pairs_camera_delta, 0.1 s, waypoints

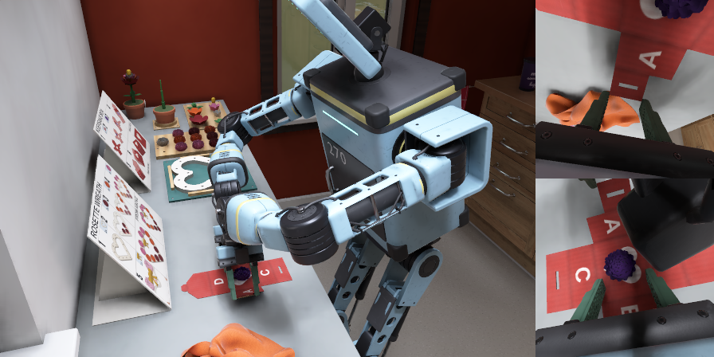R -80 245 1284, 16 98 -9, -97 13 -21, 62. L -56 283 1138, 14 99 -4, 97 -13 21, 47. Base. Camera 860, -2 -87 -49

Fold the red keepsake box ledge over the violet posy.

R: position x=+1 y=+3 z=+3 rotation rx=+0.6 ry=-0.2 rz=+0.1 grip=+1 | L: position x=+0 y=+2 z=+0 rotation rx=+0.2 ry=+0.0 rz=+0.0 grip=+16 | base forward=-1 left=+0 turn_left=+0.0
